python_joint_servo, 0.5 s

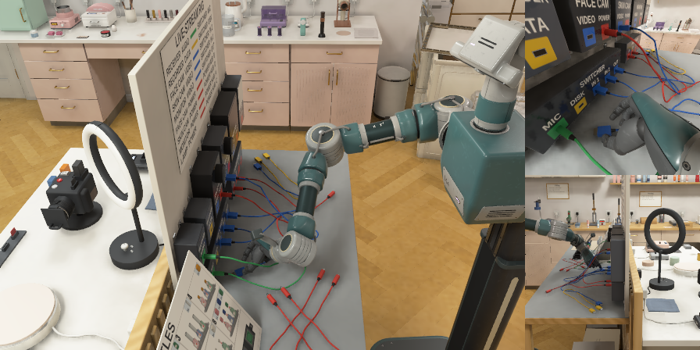R joints 78 6 -107 77 -140 100 -2, 628 1 32, 60 3 -80, 5 -100 0, 17, tips 15 24 125, 15 70 125, 6 44 74, -10 40 66, -21 39 59. Torso joints 732. Base. Camera 576 896 972, 0 -81 -58, -100 3 -3
arm.servo_j([1.356, 0.111, -1.866, 1.349, -2.435, 1.741, -0.032])
arm.gripper.move(0.017)
arm.move_thumb(0.015, 0.024, 0.125)
arm.move_index(0.015, 0.070, 0.125)
arm.move_middle(0.006, 0.044, 0.074)
arm.move_ring(-0.010, 0.040, 0.066)
arm.move_little(-0.021, 0.039, 0.059)
torso.move(0.732)
base.move(0.000, 0.000, 0.000)

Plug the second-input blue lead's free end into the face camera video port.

arm.servo_j([1.326, 0.094, -1.882, 1.303, -2.451, 1.713, -0.021])
arm.move_thumb(0.015, 0.024, 0.124)
arm.move_index(0.015, 0.070, 0.126)
